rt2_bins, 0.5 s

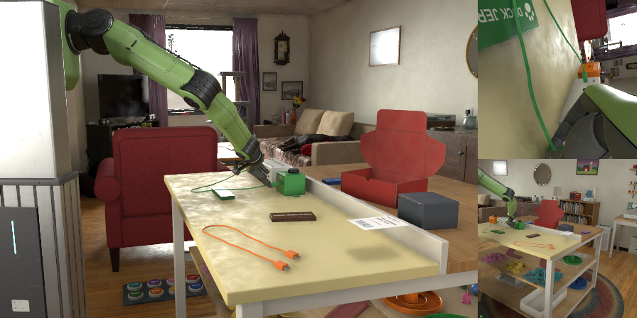R 338 -649 39, 25 -61 -75, 93 38 0, 0, tips 16 36 124, 17 54 125, 7 44 74, -10 40 65. Base. Camera -1189 -641 387, 98 6 -17, 6 -100 -1

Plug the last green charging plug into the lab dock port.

0 128 128 128 128 128 128 255 129 137 124 129 120 124 128 128 125 128 128 125 128 128 128
